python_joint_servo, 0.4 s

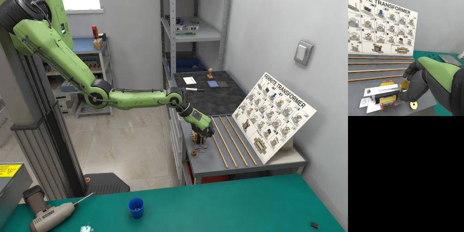R joints 31 5 61 -53 33, 678 -196 943, 12 26 -96, 88 -48 -2, 40, tips 15 19 124, 24 75 125, 7 74 125, -10 41 64. Torso joints 877. Base. Camera 512 -952 1519, 5 84 -54, 100 -6 -1
arm.servo_j([0.548, 0.080, 1.057, -0.926, 0.583])
arm.gripper.move(0.040)
arm.move_thumb(0.015, 0.019, 0.124)
arm.move_index(0.024, 0.075, 0.125)
arm.move_middle(0.007, 0.074, 0.125)
arm.move_ring(-0.010, 0.041, 0.064)
torso.move(0.877)
base.move(0.000, 0.000, 0.000)

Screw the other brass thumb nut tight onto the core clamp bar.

arm.servo_j([0.525, 0.095, 1.182, -1.034, 0.507])
arm.gripper.move(0.039)
arm.move_thumb(0.015, 0.020, 0.124)
arm.move_index(0.024, 0.074, 0.125)
arm.move_middle(0.007, 0.075, 0.125)
arm.move_ring(-0.010, 0.041, 0.066)
